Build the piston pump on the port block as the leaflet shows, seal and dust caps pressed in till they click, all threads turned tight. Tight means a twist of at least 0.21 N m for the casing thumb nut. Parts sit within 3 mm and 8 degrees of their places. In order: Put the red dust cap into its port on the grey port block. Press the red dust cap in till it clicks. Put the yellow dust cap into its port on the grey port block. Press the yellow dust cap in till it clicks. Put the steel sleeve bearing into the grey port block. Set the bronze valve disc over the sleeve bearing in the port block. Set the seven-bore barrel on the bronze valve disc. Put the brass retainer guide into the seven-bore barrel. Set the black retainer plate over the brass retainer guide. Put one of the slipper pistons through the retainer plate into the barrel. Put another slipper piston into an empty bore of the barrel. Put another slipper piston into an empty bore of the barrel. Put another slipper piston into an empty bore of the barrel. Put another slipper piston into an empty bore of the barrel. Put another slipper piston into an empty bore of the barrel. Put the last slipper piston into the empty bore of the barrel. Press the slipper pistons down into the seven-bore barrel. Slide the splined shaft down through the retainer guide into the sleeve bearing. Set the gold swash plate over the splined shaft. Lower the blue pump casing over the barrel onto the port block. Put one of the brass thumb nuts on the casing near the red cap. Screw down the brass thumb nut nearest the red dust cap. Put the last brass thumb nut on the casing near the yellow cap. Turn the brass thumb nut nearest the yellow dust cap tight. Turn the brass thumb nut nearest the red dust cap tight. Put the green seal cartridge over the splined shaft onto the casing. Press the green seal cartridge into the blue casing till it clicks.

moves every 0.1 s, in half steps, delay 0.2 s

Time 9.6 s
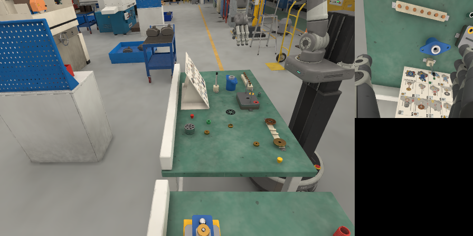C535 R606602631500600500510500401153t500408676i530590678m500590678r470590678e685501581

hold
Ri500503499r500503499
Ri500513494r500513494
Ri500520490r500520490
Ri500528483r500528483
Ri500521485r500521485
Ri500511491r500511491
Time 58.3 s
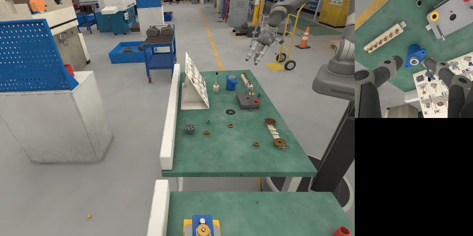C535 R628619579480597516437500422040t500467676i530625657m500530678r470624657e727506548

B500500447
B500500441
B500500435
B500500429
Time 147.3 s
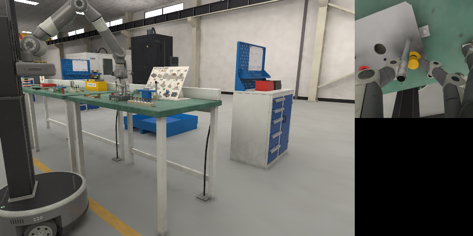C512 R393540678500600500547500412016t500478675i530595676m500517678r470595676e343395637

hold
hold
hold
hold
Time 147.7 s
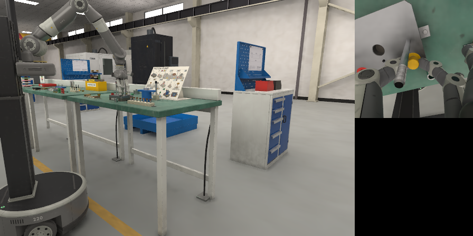C512 R393541678500600500547500412016t500478675i530595676m500517678r470595676e343396637

Rt500506499m500489496
Rt500499500m500499500
Rt500498500m500501500
Rt500497500m500502500
Rt500497500m500504500
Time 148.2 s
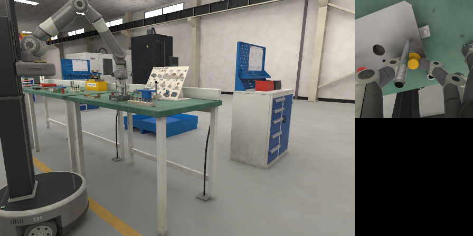C512 R393540678500600500547500412018t500477675i530595676m500518678r470595676e343396637

Rt500494500i500509496m500508500r500508496
Rt500493500i500517491m500509500r500517491
Rt500493500i500517490m500508500r500517490
Rt500494501i500516489m500506501r500516489
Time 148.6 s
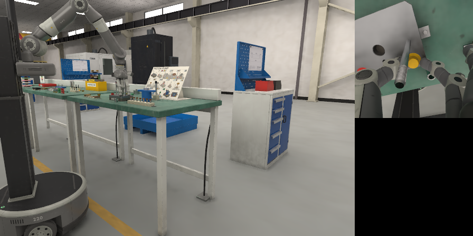C512 R394541678500600500547500412026t500473675i530599674m500523678r470599674e343396637

Rt500499501i500516488m500503501r500516488
Rt500504500i500510492m500494499r500510493
Rt500509498i500499501m500486496r500498501
Rt500514496i500492506m500479493r500493506
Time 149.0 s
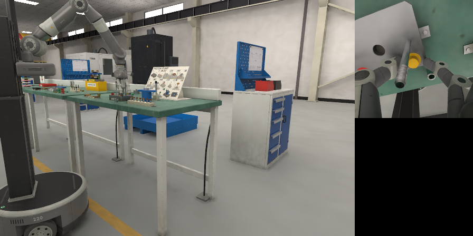C512 R393540678500600500547500412036t500469676i530621660m500528678r470621660e343396637

Rt500500501i500503497m500504502r500503497
Rt500496502m500511504
R500498500t500494502m500512504
R500488500m500505501
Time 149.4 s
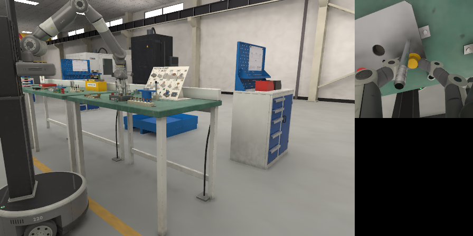C512 R393541678500600500547500412022t500475675i530620661m500520676r470620661e344396637

R500472500m500503500
R496462508t500499500m500500499
R491462518t500501500m500499500
R488478526m500499500
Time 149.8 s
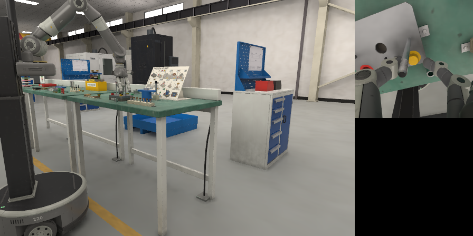C512 R393536678500600500547500412034t500470676i530624657m500528678r470624657e342395637

R488502529
R491512521
R496508508
hold
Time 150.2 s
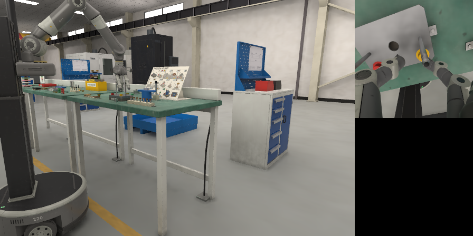C512 R391534683500600500547500412033t500471676i530624657m500527678r470624657e339392639

hold
R500508500
R500516500
R500518500
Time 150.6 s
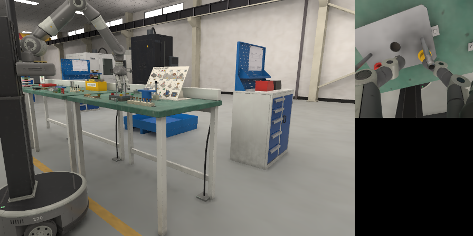C512 R391534684500600500547500412033t500471676i530624657m500527678r470624657e339393639

R500516500
R500516500
R498520501
R498520501
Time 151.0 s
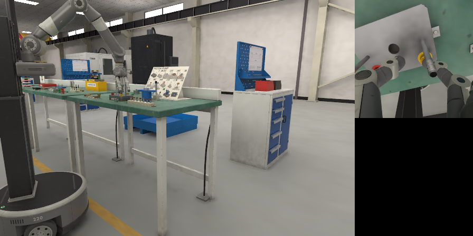C512 R391537684500600500547500412031t500471676i530624657m500526677r470624657e341394640

Rm500502503
hold
Rm500503504
Rt500496500m500508504
R497508505m500510504
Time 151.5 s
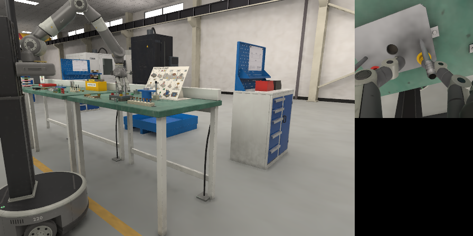C512 R391538683501600499547499412030t500471676i530624657m500525676r470624657e341395641

R497500500m500511505
R496494483m500510504
R495488457501502502500m500510503e493484464
R492486425501506502500
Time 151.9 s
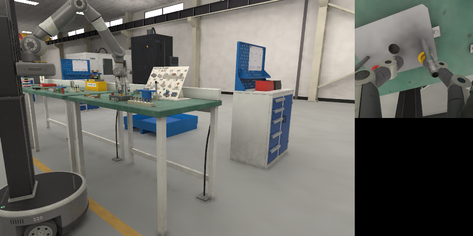C512 R390537684501600499547499412038t500468676i530624657m500529679r470624657e340394641

R490490404501508502500m500498499
R489506415501506502500m500495498
R492520441500504500500m500495498
R497518471
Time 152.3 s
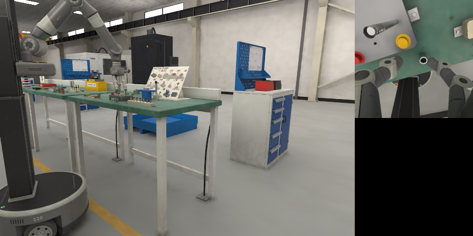C512 R389535667500600500543500410044t500467676i530624657m500535680r470625657e338390632

Rm500498499
hold
hold
R497520500
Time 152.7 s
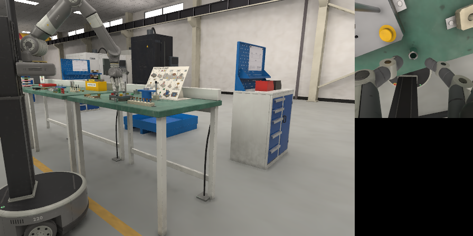C512 R388538661500600500542500409041t500467676i530624657m500531678r470625657e338390629

R496542498
R496546498500502500500
R500536500
R498520501
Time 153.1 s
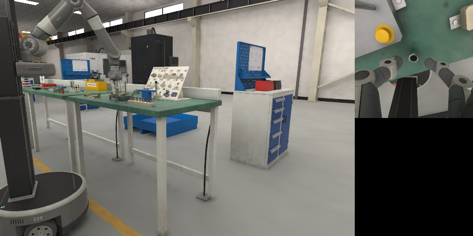C512 R388543661500600500542500409040t500467676i530624657m500531678r470625657e340392630

hold
hold
hold
Rt500506500m500495500
hold
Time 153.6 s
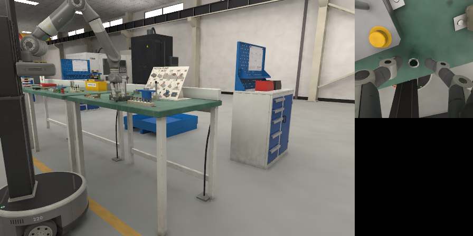C512 R387547661500600500541500409040t500467676i530624657m500531678r470625657e343395632

Rm500495500
Rt500506500m500495500
Rt500506500m500495500
Rt500506500m500495500
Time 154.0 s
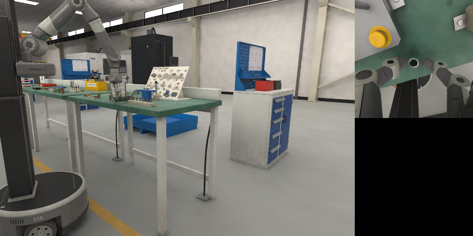C512 R387547661500600500541500409030t500473676i530624657m500526678r470625657e343395632

Rt500506500m500495500
Rt500506500m500495500
Rt500502499m500496499
Rt500506497i500498502m500489496r500495504
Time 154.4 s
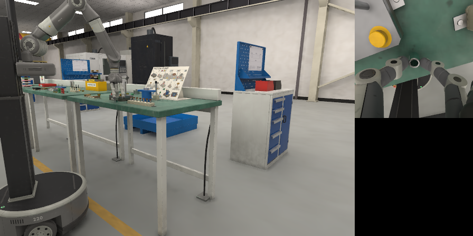C512 R387547661500600500541500409019t500479676i530624657m500521679r470625657e343395632

Rt500510496i500495505m500483493r500493506
Rt500511495i500492506m500482492r500492506
R500486500t500512496i500492506m500482493r500492506
R500460500i500492506r500492506
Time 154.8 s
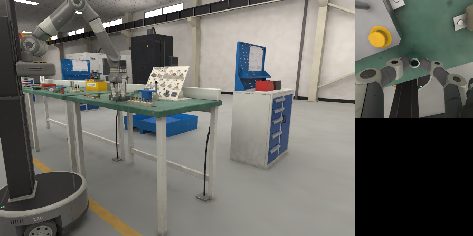C512 R387547661500600500541500409017t500480676i530622660m500519678r470620661e343395632

R498432504500494500500i500492505r500492505e464464478
R496410517500484500500i500492505r500492505e452456477
R493406532500466500500i500492505r500492505
R491414552500440500500i500493504r500492505
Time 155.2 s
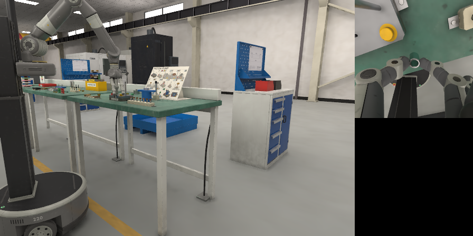C512 R387536662500600500544500410016t500480676i530611667m500519678r470610668e338390629

R492430562500420503500i500493504r500492504
R497448562500408503500i500493504r500491504
R502462561500404500500
R503474560500402500500i500494503r500496502e522514495
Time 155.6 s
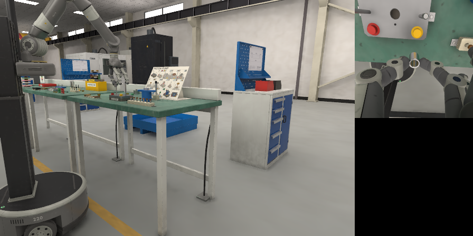C512 R385519673500600500581500442016t500480676i530602672m500519678r470600673e329383627

R509492560500408500500
R516512562501416502500
R518542558501436502500
R514572545500466500500
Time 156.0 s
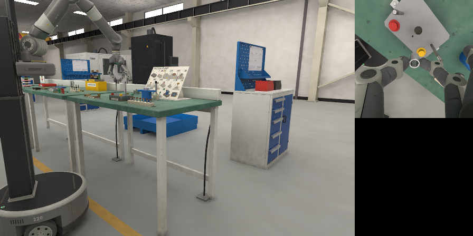C512 R387515686500600500600500510016t500480676i530596675m500519678r470595676e333385627

R509582526
R503572513
R501548504502500499500
R500520500
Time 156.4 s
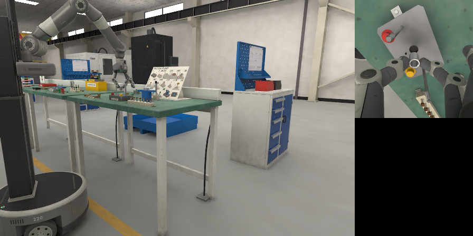C512 R389530695499600500594501533016t500480676i530596675m500519678r470595676e344396633

hold
hold
hold
R499512498500500497500e505506496
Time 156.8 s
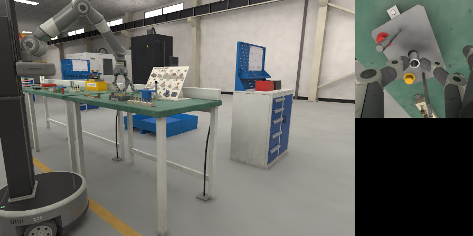C512 R389534695500600500594500533016t500480676i530596675m500519678r470595676e347399635

R496526495
R496530495
R499526498
R500516500
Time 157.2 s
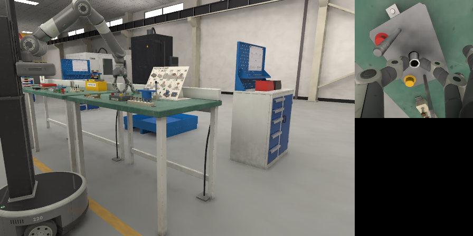C512 R389538695501600500594499533016t500480676i530596675m500519678r470595676e348401634

hold
hold
Rt500508497i500499501m500486495
Rt500503499i500499500m500495499
R500500500t500499500i500500499m500501500
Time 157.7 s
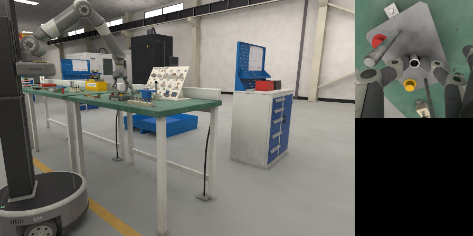C512 R389540695501600500594499533016t500480676i530596675m500519678r470595676e349402635

Rt500498500i500501500m500502500
Rt500496500i500501500m500503499
Rt500495500m500503499
Rt500491500i500514493m500506500r500514493
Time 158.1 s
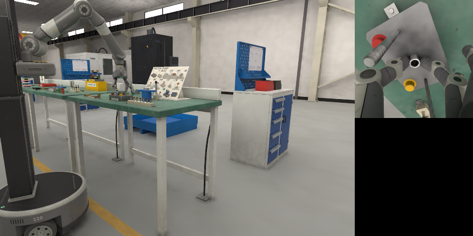C512 R389540695501600500594499533020t500479676i530595675m500522679r470595676e349402635

Rt500490500i500520489m500504500r500520489
Rt500491500i500519488
Rt500494500i500513490r500515489
Ri500510492r500512491
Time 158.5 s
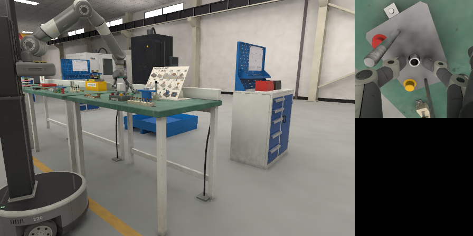C512 R389540695501600500594499533032t500472676i530608670m500527678r470606670e349402635

Rt500501500i500507494r500509493
R500496500t500503500i500504496
R500482500t500504500r500501499
R500472500r500502498
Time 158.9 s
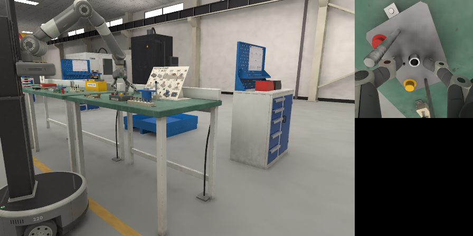C512 R389540695501600500594499533037t500467676i530623659m500527678r470624658e349402635

R500478500i500501499
hold
Rr500503497
hold
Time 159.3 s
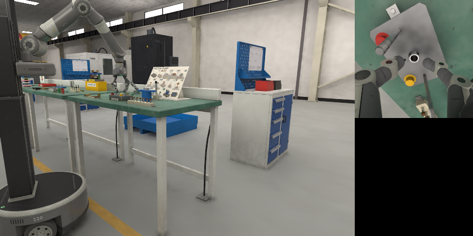C512 R389536695501600500594499533034t500470676i530624657m500527678r470623659e347400635

Rt500499500m500501500
Rt500491504m500509503
Rt500470507m500529506
Rt500451504m500549503
Rt500448497m500551497
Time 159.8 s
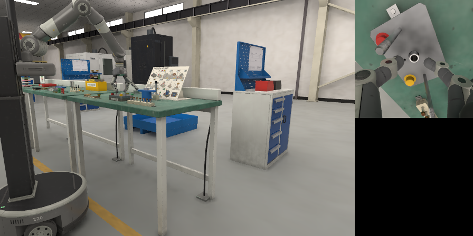C512 R389536695501600500594499533043t500466678i530624657m500533680r470622659e347400635

Rt500462494m500536494
Rt500478494
Rt500489496m500506498
Rt500496498
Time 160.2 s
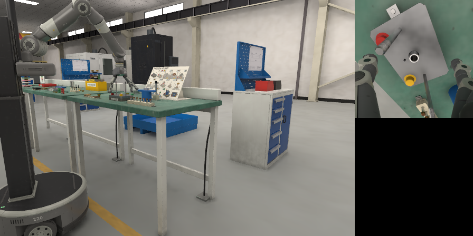C512 R389536695501600500594499533151t500413678i530624657m500587679r470622659e347400635

R500498500t500503499m500496500r500502498
R500484500t500511500m500488500
R497466500500502500500t500511500
R491448502500504500500t500510499m500490499r500503497
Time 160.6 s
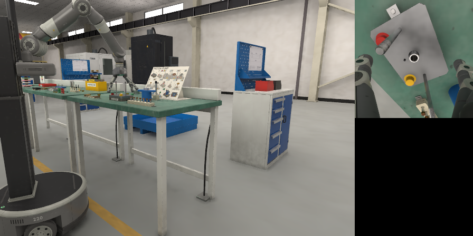C512 R389536695501600500594499533153t500411677i530624657m500587679r470622660e347400635

R484436506500506500500t500508499m500490499
R476432512500510500500t500507499m500489499
R466434515500514500500t500506500m500488500
R457440520498522501500t500507500m500487500
